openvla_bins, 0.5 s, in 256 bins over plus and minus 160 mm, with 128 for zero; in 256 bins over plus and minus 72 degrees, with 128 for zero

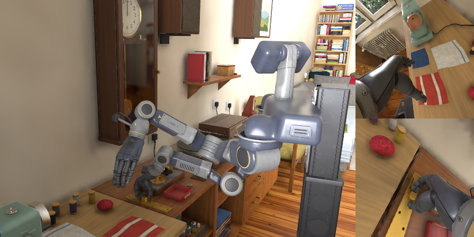R -149 357 1435, 5 99 16, -83 -5 56, 35, tips 15 22 125, 23 73 125, 7 71 125, -10 41 63, -22 39 58. L -188 198 1124, -9 92 37, 32 -32 89, 96, tips 15 12 123, 21 -106 124, 4 -106 125, -13 -107 122, -28 -104 102. Base. Camera 709, 2 -97 -24

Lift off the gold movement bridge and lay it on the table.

129 108 124 129 128 129 81 128 131 128 128 125 128 128 125 128 128 127 130 128 128 128 128 128 128 128 128 128 255 128 128 128 128 128 128 128 128 128 128 128 128 128 128 128 128 128 128
